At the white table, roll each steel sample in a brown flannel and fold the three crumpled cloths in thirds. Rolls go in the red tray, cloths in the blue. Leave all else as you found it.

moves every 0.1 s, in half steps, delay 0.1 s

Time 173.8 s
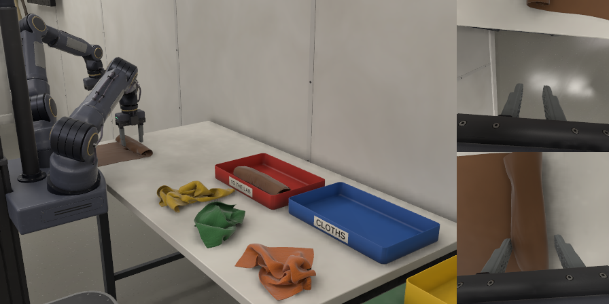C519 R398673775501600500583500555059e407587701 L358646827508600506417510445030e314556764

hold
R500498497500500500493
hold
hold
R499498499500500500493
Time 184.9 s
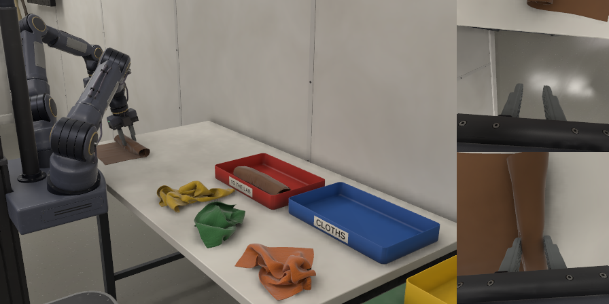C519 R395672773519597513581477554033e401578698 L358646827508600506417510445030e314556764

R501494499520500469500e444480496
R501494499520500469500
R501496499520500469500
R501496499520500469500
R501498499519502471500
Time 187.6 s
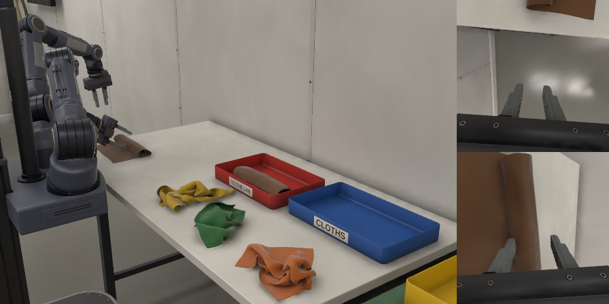C519 R393668772567559545549419533061e361574694 L358646827508600506417510445030e314556764

R496478496480500531500
R497484494478500532500
R497494497480500531500
R499498499481500529500
R500504497481500529500
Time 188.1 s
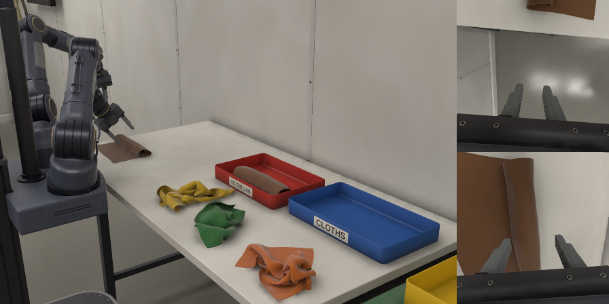C519 R393663772547582531569443546068e382568693 L358646827508600506417510445030e314556764

R501502499482500531500
R506502500481500529500
R504502502481500529500
R507502502481500529500
R507502502482500528500
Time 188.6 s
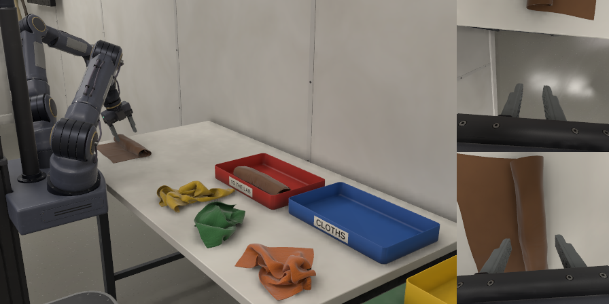C519 R393664772523596515580472553068e399573695 L358646827508600506417510445030e314556764

R508500503481500529500
R507500502482500528500
R504500502490500515500
R501498499497500506500
hold
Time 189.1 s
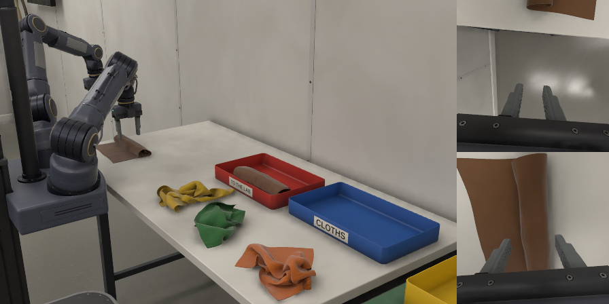C519 R395665773500600500583500555068e408583699 L358646828508600506417510445030e314556764

R500498497
hold
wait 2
R499500499
hold
hold
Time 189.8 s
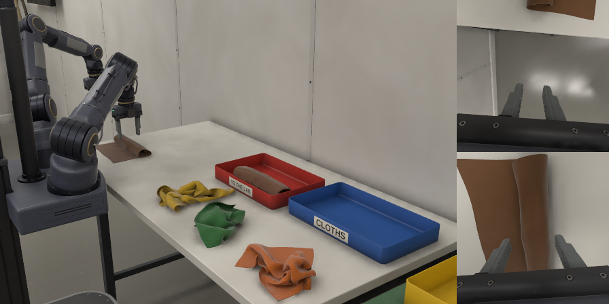C519 R395665774500600500583500555068e408583699 L358646827508600506417510445030e314556764

hold
R502514496
R502528496
R502534496
R500526497
R500518497500500500500
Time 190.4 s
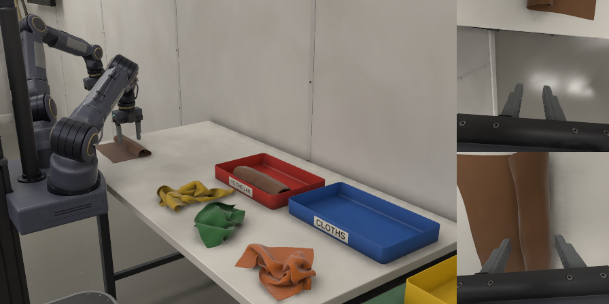C519 R395670773500600500583500555068e408585700 L358646828508600506417510445030e314556764

R500510497
R500504497
hold
hold
R499498499500500500493
hold
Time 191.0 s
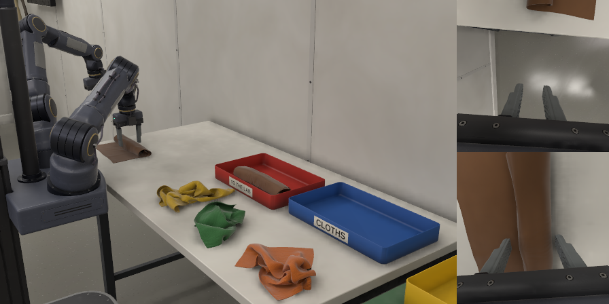C519 R396673773500600500583500555068e408586700 L358646827508600506417510445030e314556764

hold
hold
hold
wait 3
R500498497500500500493
hold
